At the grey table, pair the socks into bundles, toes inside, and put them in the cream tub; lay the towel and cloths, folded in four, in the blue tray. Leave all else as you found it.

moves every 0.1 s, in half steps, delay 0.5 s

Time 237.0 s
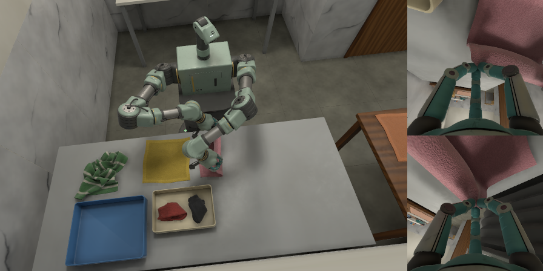C562 R495782406545589504468512594004t500492647i509507646m491506647e404709387 L498781356545589504431532565000t500515644i505499646m496500645e526710394

hold
hold
hold
hold
hold
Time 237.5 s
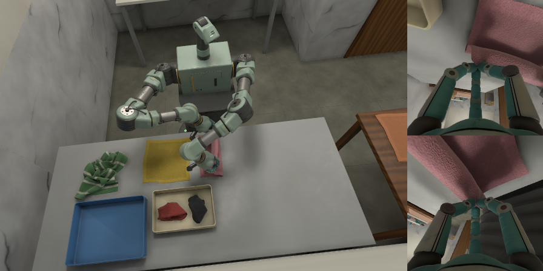C562 R490788406545589504468512594004t500492647i509507646m491506647e400713387 L494787356545589504431532565000t500515644i505499646m496500645e522715393

R500504503 L500502503
R500508503 L502508504
R500512503 L502512504e499522494
R500512503 L503514502
R500512503 L503514502
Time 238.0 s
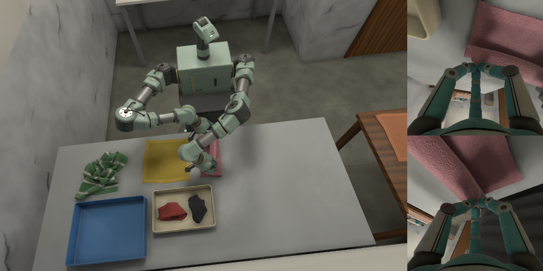C562 R489789406545589504468512594004t500492647i509507646m491506647e399714387 L493788356545589504431532565000t500515644i505499646m496500645e521716393

R500512503 L503512502
R498510503 L500510503
R495510503 L496510502
R490508503 L492508501
R488508503 L487508500
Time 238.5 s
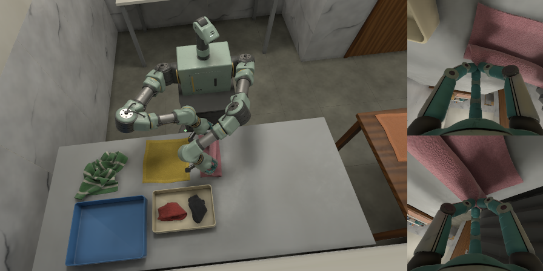C562 R489791406545589504468512594004t500492647i509507646m491506647e399716386 L492791356545589504431532565000t500515644i505499646m496500645e521718392

R484506500e482504506 L482508501
R482506501e481502508 L476508501
R479506501e473502509 L472506500
R476506501e469504511 L467504500
R473504502e464504513 L464504500
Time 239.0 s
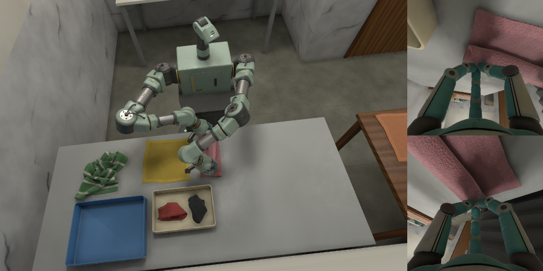C562 R487794406545589504468512594004t500492647i509507646m491506647e398718386 L491793355545589504431532565000t500515644i505499646m496500645e520720392

R472504500e463504514 L464502500
R479500501e473502512 L473500502
R488500503e484502508
Re492500504 L496498502
hold
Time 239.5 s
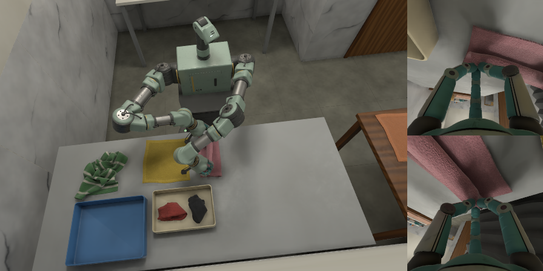C562 R483795406545589504468512594004t500492647i509507646m491506647e393718388 L485795355545589504431532565000t500515644i505499646m496500645e513723393

hold
hold
Rt500523484i473483478m529483476 Lt500483490i472514476m526513477
Rt500507493i488492490m513492489 Lt500494497i489504490m509503491
Rt500487499i507503499m493503498 Lt500508502i511492499m488491500
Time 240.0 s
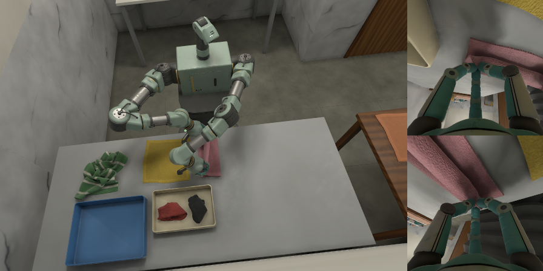C562 R480796405545589504468512594004t500492647i509507646m491506647e390718390 L482795355545589504431532565000t500515644i505499646m496500645e509724394

Rt500481500i514507501m485508500 Lt500513502i519487500m481487501
Rt500480501i516509502m483510501 Lt500515503i522486502m478485503
Rt500488501m487508502 Lt500508501i513491502m487491502
Rt500497500i505502500m495503500 Lt500502501i505497501m495497501
Lt500499500
Ri499499500m501500500
Rm501500500
